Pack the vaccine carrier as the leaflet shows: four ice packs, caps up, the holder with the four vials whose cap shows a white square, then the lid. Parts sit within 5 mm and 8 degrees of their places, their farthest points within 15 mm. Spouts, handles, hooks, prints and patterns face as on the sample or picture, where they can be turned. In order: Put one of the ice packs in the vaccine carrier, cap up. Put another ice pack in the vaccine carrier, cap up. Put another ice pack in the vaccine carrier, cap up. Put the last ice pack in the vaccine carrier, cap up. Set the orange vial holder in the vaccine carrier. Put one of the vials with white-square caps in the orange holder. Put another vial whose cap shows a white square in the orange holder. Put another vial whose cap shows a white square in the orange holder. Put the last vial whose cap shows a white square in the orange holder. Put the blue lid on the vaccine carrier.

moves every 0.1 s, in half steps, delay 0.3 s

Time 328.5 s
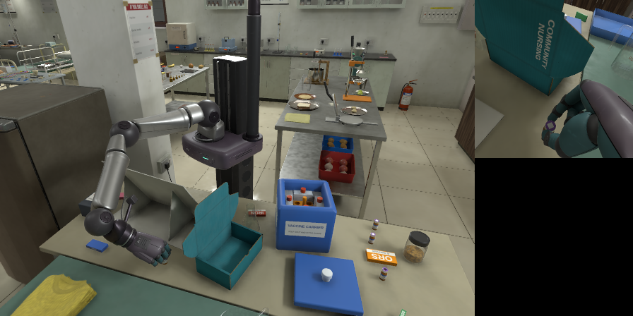C528 R434675422513591539595500468004t515533624i516559625m506544567r490540560l479539554e394599491

R500364503e503438514
R500362503
R501362501m500501499r499501499l500501499
R500364503
R500366503
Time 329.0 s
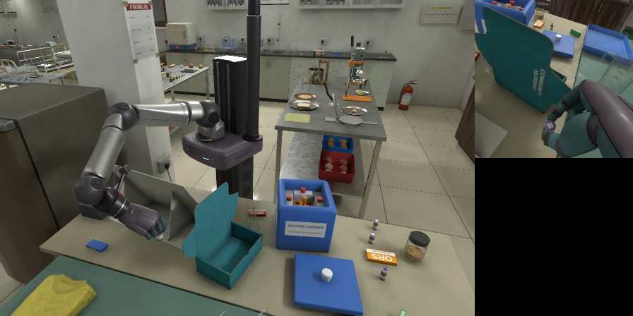C528 R434647422513591539595500468004t515533624i516559625m506544564r490541557l478540552e394584495

R501376504
R501392504
R501422504
R500454503
hold
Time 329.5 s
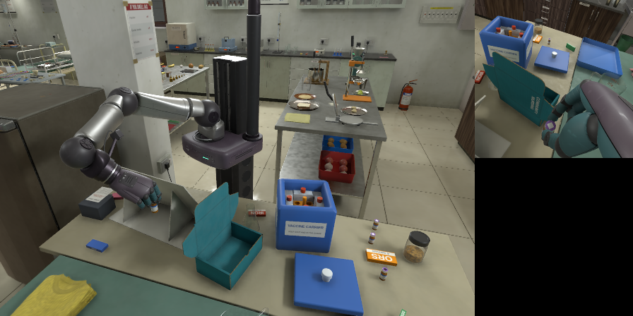C528 R434621422513591539595500468004t515533624i516559625m506545563r490542556l478541551e398572496

hold
hold
hold
B498501500
B491504500
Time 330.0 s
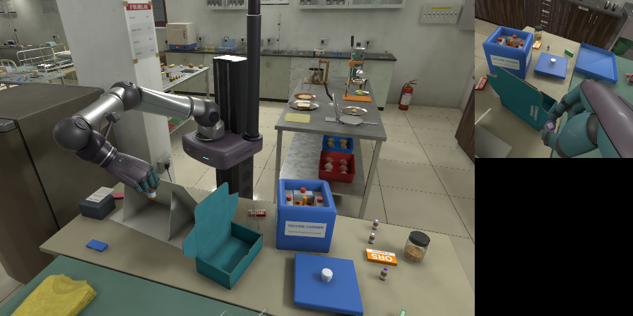C528 R434613422513591539595500468004t515533624i516559625m506545563r490542556l478541551e399570496

B482508500
B472512500
B463515500
B456518500
B450521500
B444524500
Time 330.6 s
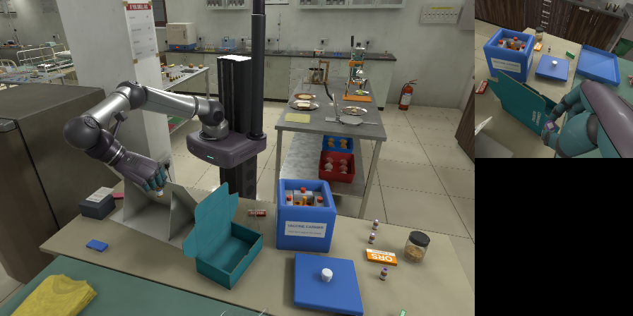C528 R443613426513591539595500468004t515533624i516559625m506545563r490542556l478541551e410570501

B440525500
B438526500
B437527500
B437527500
B438526500
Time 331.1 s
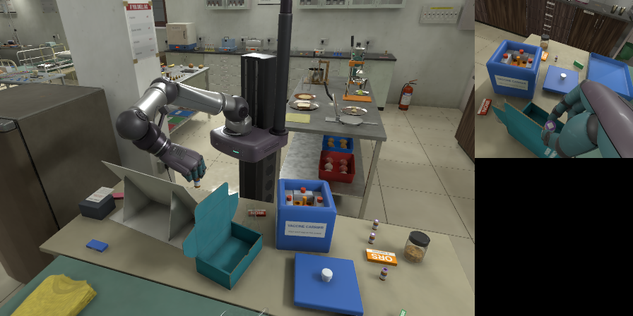C528 R472613439513591539595500468004t515533624i516559625m506545563r490542556l478541551e440570514

B441524500
B446522500
B453520500
B460517500
B467514500
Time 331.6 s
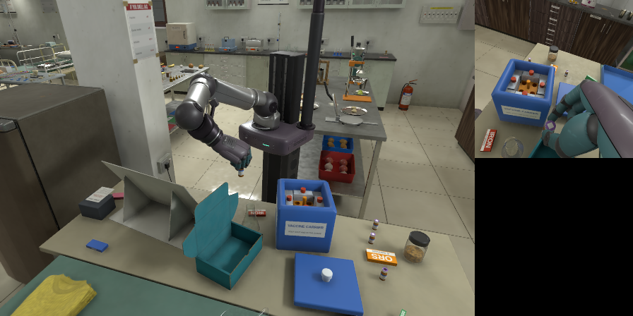C528 R504613454513591539595500468004t515533624i516559625m506545563r490542556l478541551e472570529

B476510500
B485506500
hold
R499498501499500499500
hold
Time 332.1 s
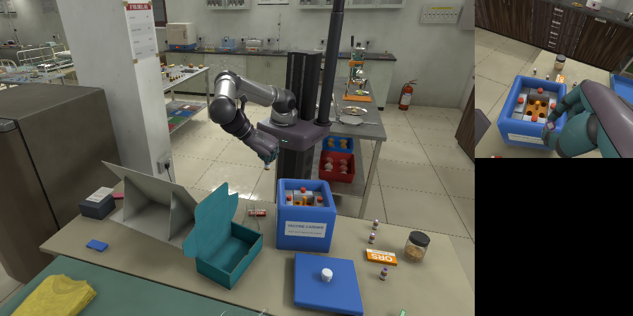C528 R522613462513591539595501468004t515533624i516559625m506545563r490542556l478541551e487570536

hold
hold
R501498504
hold
hold
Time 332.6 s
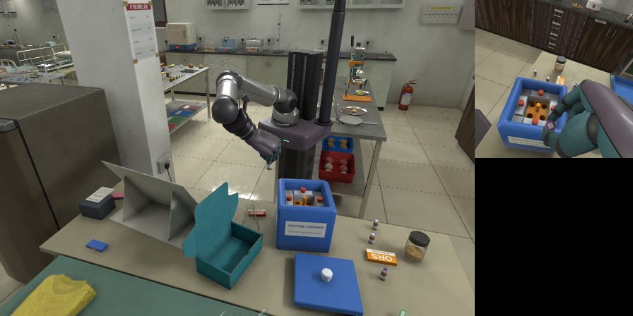C528 R522613462513591539595500468004t515533624i516559625m506545563r490542556l478541551e487570536

R514500506500506500500
R530504510500512500500
R552516516500522500500
R572530518500532500500
R589546524500540500500
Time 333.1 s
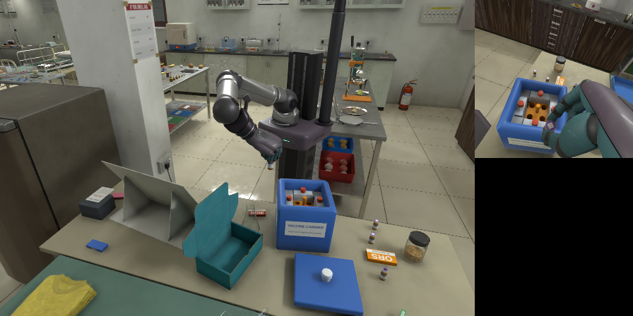C528 R524613463514591538594500466004t515533624i516559625m506545563r490542556l478541551e487569538

R599558525499544499500t502511497r500501499
R603564527499546499500
R603568527499546499500
R599568525499544499500
R592566524499540499500
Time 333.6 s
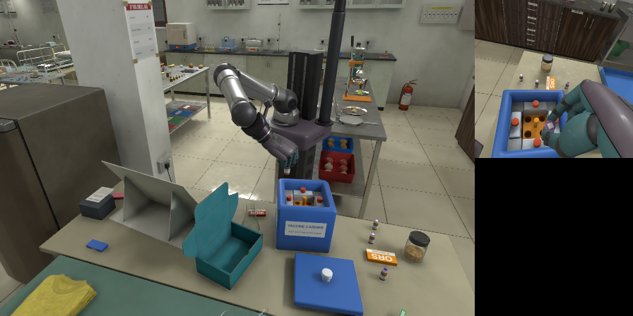C528 R542623466523591534582500443004t516533624i516559625m506545563r490543556l478541551e484564546

R572558518499532499500e510484501
R551546514499522501500e507492496
R527530510e504498496
R513514507499506501500
hold
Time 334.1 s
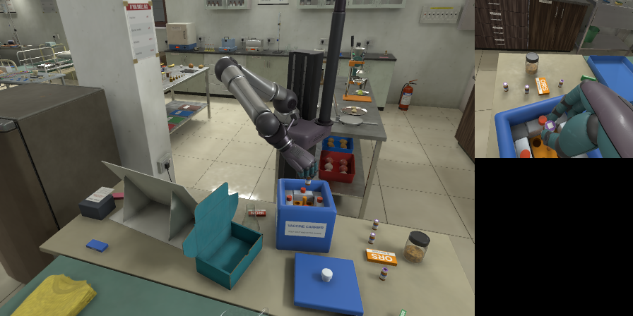C528 R559636469531591527565500424004t516533624i516559625m506545563r490543556l478541551e486559549

hold
hold
R500516503
R500534503
R500558503500500497500
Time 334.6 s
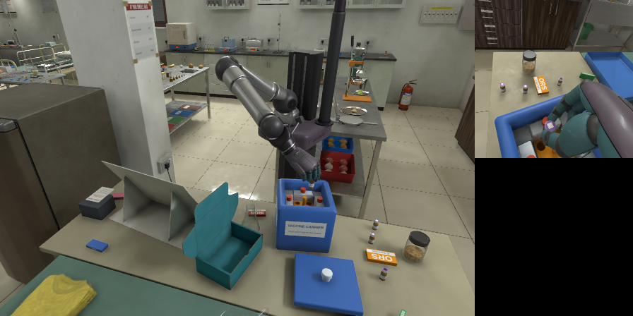C528 R561638470532591525563500422004t516533624i516559625m506545563r490543556l478541551e486559548

R500572503
R500572503
R500564503
R501550501
R500538503
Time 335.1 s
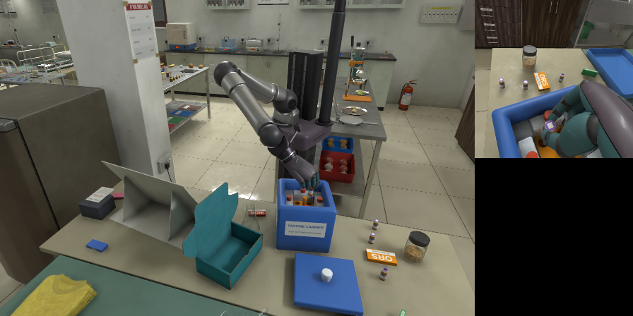C528 R561648470533591526563499422004t516533624i516559625m506545563r490543556l478541551e484565545

R500528503
R500524503
R500516503
hold
hold
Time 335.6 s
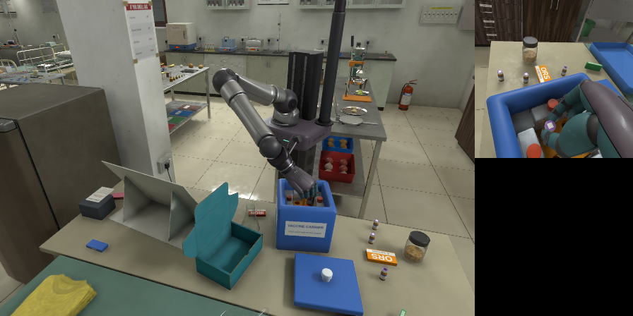C528 R561657470533591526563499422004t516533624i516559625m506545563r490543556l478541551e483570542

hold
hold
R500500503
R500502503
R500504503
R501504501
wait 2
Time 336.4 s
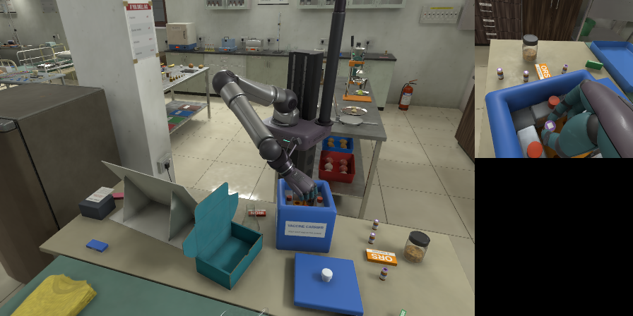C528 R561659470533591525563499422004t516533624i516559625m506545563r490543556l478541551e483571542

hold
Rt500509498i501492498
Rt500503499i500497499
Rt500499500i500501500
Rt500497500i500503500
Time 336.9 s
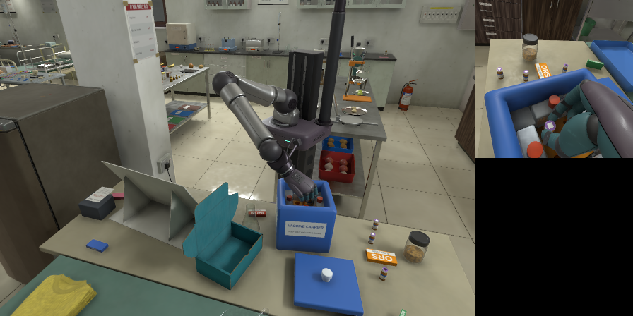C528 R561659470533591525563499422004t516533624i516560625m506545563r490543556l478541551e483571542

Rt500497500
hold
R500498503
Rt501500500i500502500
Ri500503500
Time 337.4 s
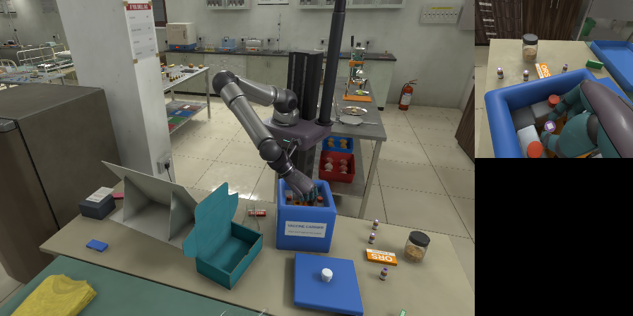C528 R561659470533591525563499422009t516529624i516561625m506545563r490543556l478541551e483571542

R500496503i499503500
R500490503
R500478503
R501460501
R507428501500502500500i500501500m500500501r500500501
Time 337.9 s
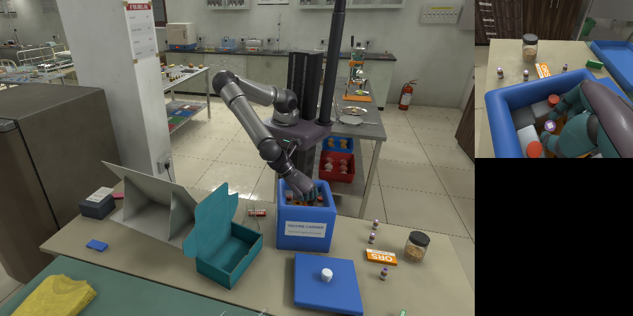C528 R561659470533591525563499422009t516529624i516563625m506545563r490543556l478541551e483571542

R516400501500504500500t499497500i500504500m500498504r500499502l501498503
R535396504500510500500t499496500m500499507r500498506l501498505
R561414507500516500500m500500505r500499504
R591456508500524500500m500500503r500499506
R613494508500532500500m500500502r500499505l500500502
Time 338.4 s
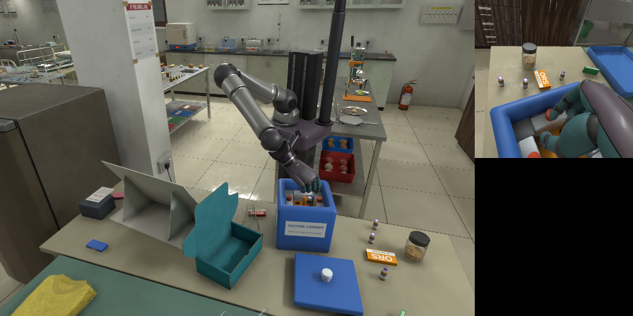C528 R563645470533591525561499421013t516527624i515567625m506543567r490541558l479540554e486562546

R626530510500534500500m500500502
R629554510500536500500m500500502r500500502l500500502
R624570511500534500500m500500502
R620578510499534501500m500500502l501500502
R615584510499532501500m500500502
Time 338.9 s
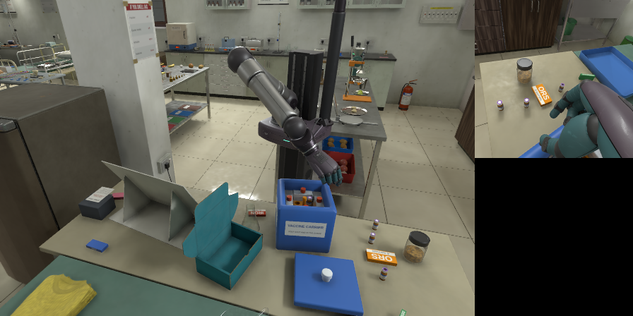C528 R585644470537591518544500410015t516525624i515568625m506543571r490540565l478539558e504547539

R610588508497532503500m500500502
R606592507499532501500
R605594508499530501500
R599598508499528501500
R595598510497526503500
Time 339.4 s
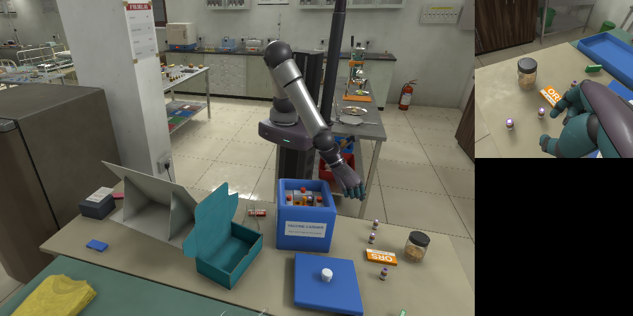C528 R609661471540591510522501403015t516525624i515568625m507543574r490540566l479539559e540543524

R576586508497522503500
R557566508499516501500
R531540506
hold
R504506501
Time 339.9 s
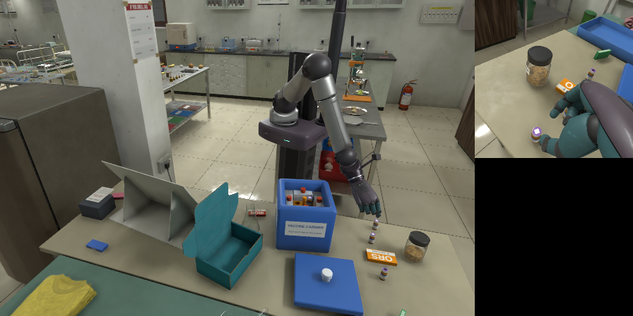C528 R628680471541591502504501400015t516525624i515568625m507543574r490540566l479539559e569554517

hold
hold
hold
R503518503
R503534503t500504500i500496500
R503538503
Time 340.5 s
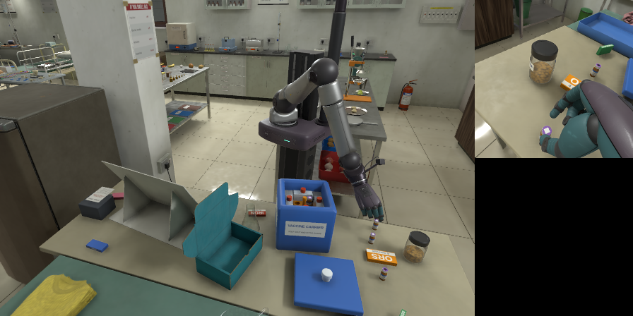C528 R629682471541591502503500400015t516525624i515568625m507543574r490540566l479539559e572556516

R501528501497500500500t500504500i500496500
Rt499504500i500496500
Ri500496500
Rt499503500i500496500
R499498501500500500500t500504500i500496500
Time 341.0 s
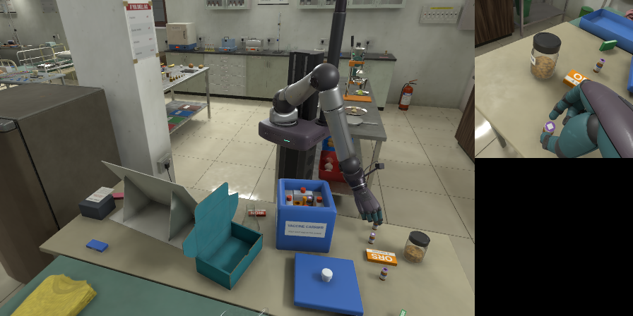C528 R629688471541591501504500400009t516530624i515564625m507543574r490540566l479539559e573561513

Rt500499500i500499500
Rt501504499i501496499
R500488503t501508497i501492497m500500497r500500497l500500498
R500470503t501512496i501490496
R496438501500502500500t501510497m500500497r500500497l501500497
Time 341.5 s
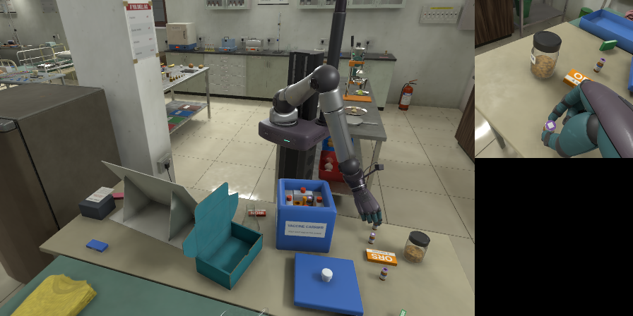C528 R629688471541591501504500400005t515532624i516561626m507543574r490540566l479539559e573561513

R486406500500504500500t501510497i502490497m500500497r500500497
R469382497500512500500m500500497l501501498
R449372494500520500500m500500497r500500497l500500498
R428374493500528500500
R409382489500534500500m500500497r500501497l500500498
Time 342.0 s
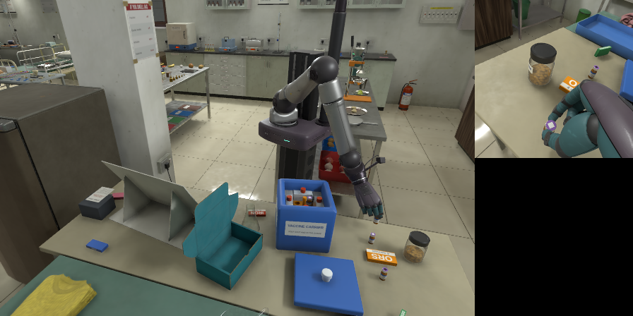C528 R627675471541591500501500400003t515533624i516560625m507543569r490540561l479539556e572550520

R398392486500538500500
R391400485500542500500m500500497r500501498l500501498
R385408485500546500500
R378416483500548500500m500501498r500501498l500501498
R387428486500544500500
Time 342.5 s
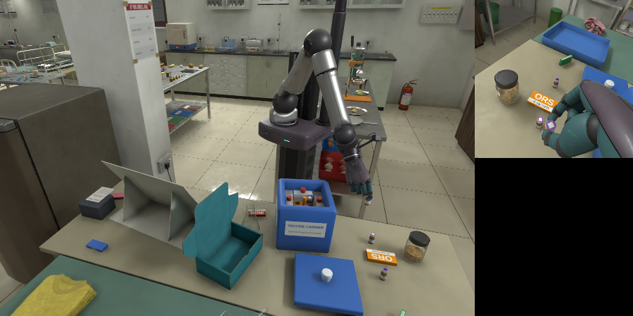C528 R610652468540591491478500402003t515533624i516560625m507543565r490541558l479540553e569531540

R407446489499536501500
R428462490499528501500m500501499r499502499l500501500e541494547
R439472490499524501500e540500534
R442474490499522501500e527500524
R426472489500528500500e494494514
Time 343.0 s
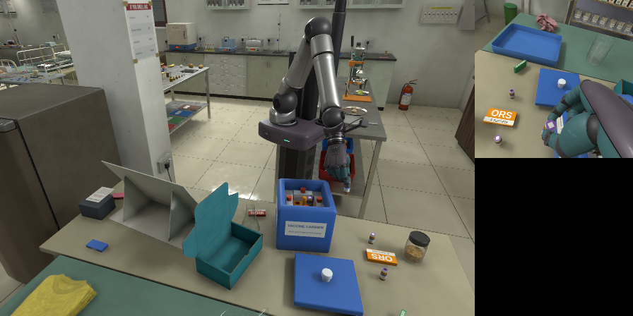C528 R588638465535591479450500413004t515533624i516560625m507545563r490543556l478541551e575525557

R404470486500538500500e462486501
R387480486500544500500e459490490
R385498487500544500500
R411516490500536500500
R442530493500524500500
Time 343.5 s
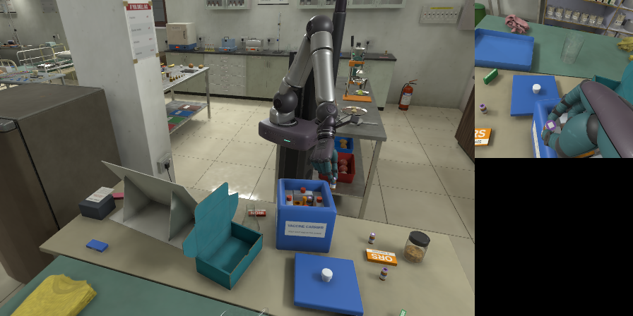C528 R572633462530591472434499425004t515533624i516560625m507545563r490543556l478542551e573523560

R472526497
R487518501
R494506503499502501500
hold
hold
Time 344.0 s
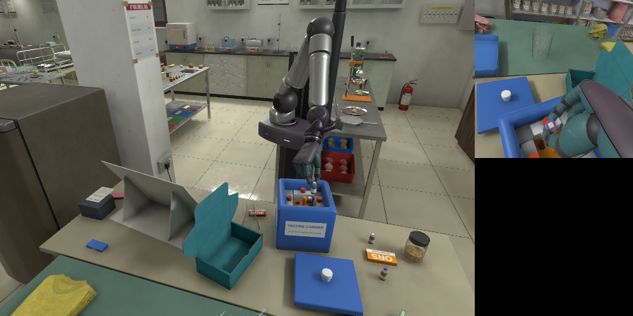C528 R560637460525591468422500437004t515533624i516560625m507545563r490543556l478542551e576526555

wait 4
R499500501
hold
hold
hold
R500518500
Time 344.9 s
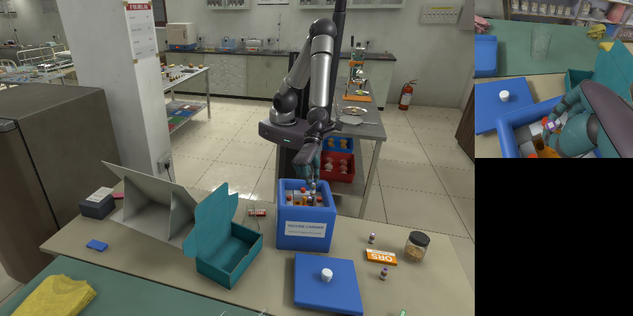C528 R560638461525591468422499438004t515533624i516560625m507545563r490543556l478542551e578526555

R499538501501500499500e600552484
R500556503e667600483
R503562500e685630484
R503560497e658634483
R501554496
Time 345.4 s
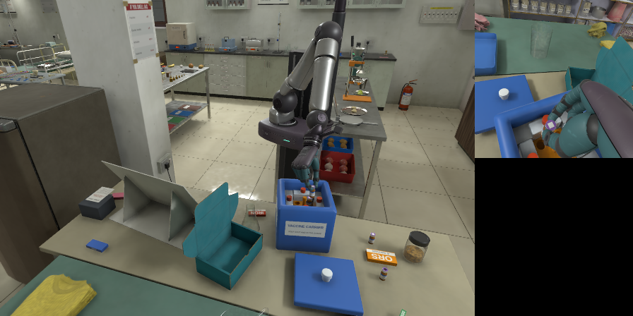C528 R560643461525592469422500438004t515533624i516560625m507545563r490543556l478542551e590533552

R499548499
R499540501
R499534501
R499532501
R499526501
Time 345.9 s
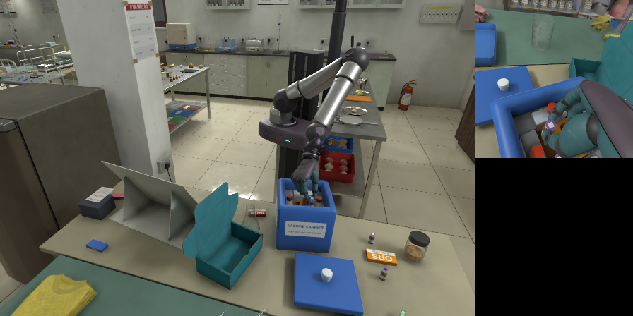C528 R560655460525591468422500437004t515533624i516560625m507545563r490543556l478542551e613555548

R499518501
Rt502510498
R500502503
hold
hold
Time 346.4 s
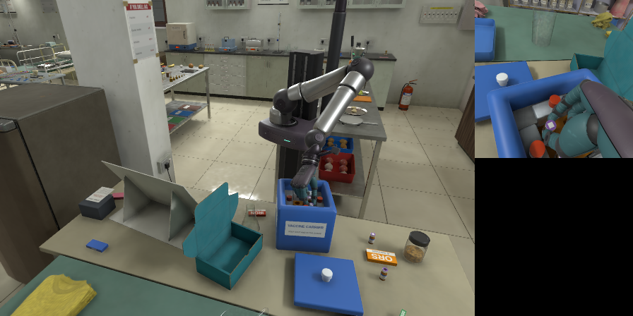C528 R560659460525591468422500438004t515533624i516560625m507545563r490543556l478542551e617562547

Rt502509497i501491497
Rt500504499i500496499
Rt500499500i500501500
Rt500497500i500503500
Rt500496500i500503500
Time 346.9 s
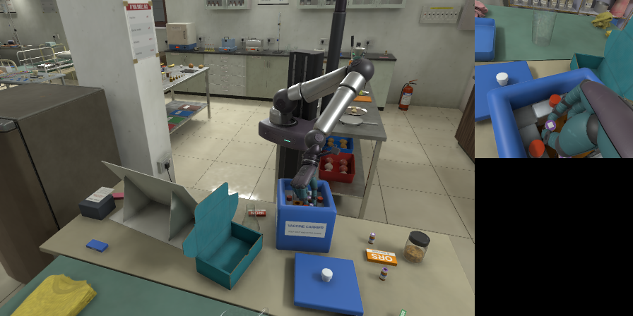C528 R560660460525591468422500438004t516533624i516560625m507545563r490543556l478542551e617562547

hold
hold
R500496500t500496501i500502500
R500494500
R500480500t501496501
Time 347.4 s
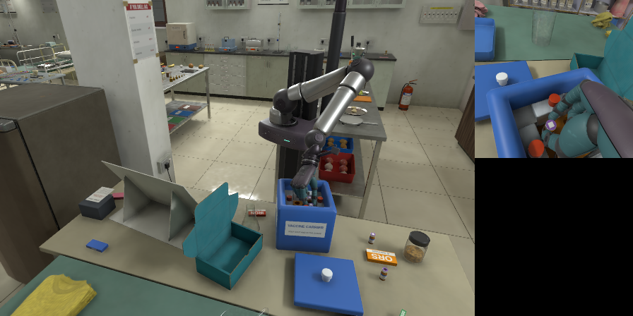C528 R560660460525591468422500438007t515532624i516562625m507545563r490543556l478542551e617562547

R501466501t501496501i500503501
R503456503501500501500t502496501
R506454503i500501500
R506456503503500503500t500500499i500499500
R507456501504498501500m500499503r500498502l500499502e376384503
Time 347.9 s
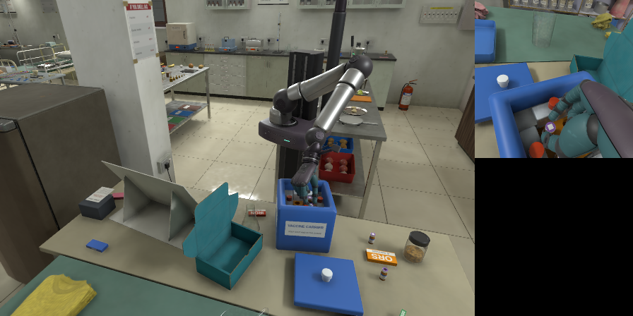C528 R560655460525592468422500438012t516528625i516565626m507545563r490543556l478542551e614556548

R510456499503498503500i499500500m500498507r500499504e325370495
R521450493504496507500t499497500i499503500m500498507r500498507l501498505e299378492
R542446489510494513500m499500505l501499504e326414496
R562448489517492517500i500503500m499501504r500500504l500500503e376450497
R586468493527490521500i500501500r500500502l500500502
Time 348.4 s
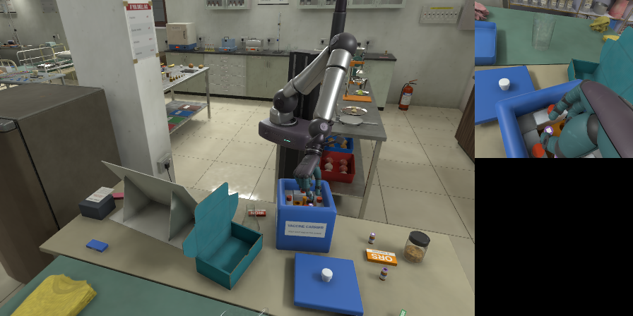C528 R562647460523593471422500437011t516528624i515565625m507543569r490542560l478540554e589534549

R607490491533488527500m500500502r500500502
R620512490535486530500m500500502l501500502
R624530489535484532500
R626548487535484532500r500499501l501500501e566574428
R626562487534484534500l500499501e583592425
